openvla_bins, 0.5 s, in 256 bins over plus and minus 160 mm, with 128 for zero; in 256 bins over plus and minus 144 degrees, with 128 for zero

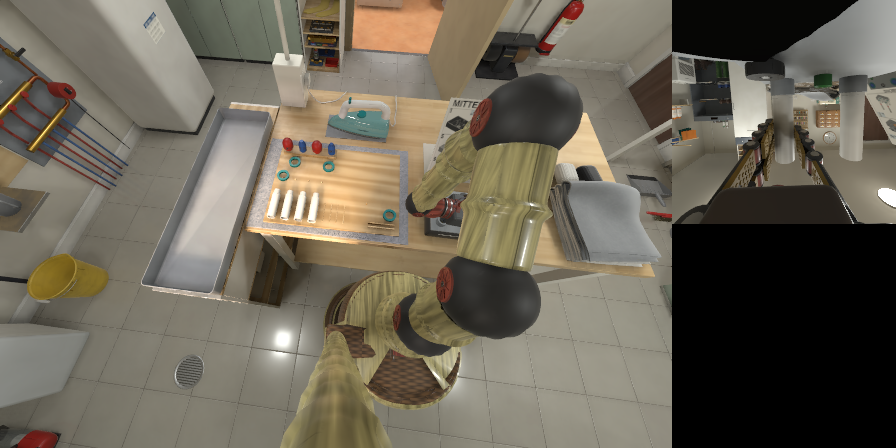R 532 -17 717, 98 17 5, 14 -91 38, 29. Base. Camera 797, 0 -38 -92

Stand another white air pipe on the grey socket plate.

128 128 128 128 128 128 84 128 128 128
